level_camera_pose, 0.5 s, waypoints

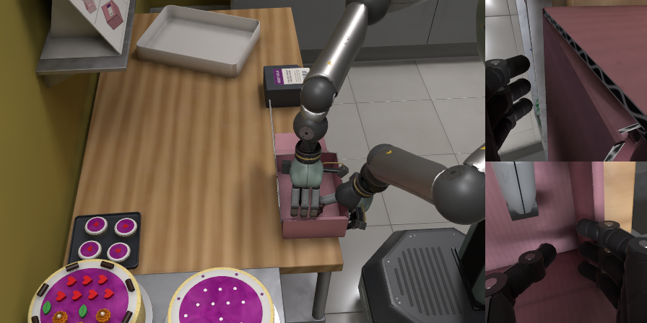R 131 1092 880, -2 98 -19, -6 -19 -98, 21, tips 0 -19 145, 23 18 147, 0 20 147, -23 18 147. L 216 1171 916, -37 91 17, -93 -37 -2, 67, tips 0 44 145, 23 -41 147, 0 -41 147, -23 -41 146. Base. Camera 1992, -1 73 69, 100 2 0
R533773470498598481494481402021t500500500i500500500m500500500r500500500 L554793479463591517407463498067t500500500i500500500m500500500r500500500 B500500500

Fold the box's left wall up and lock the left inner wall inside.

R533759478498599486495486401018t500499501m500498499r500499500 L555796479466592518406466499054t500492500
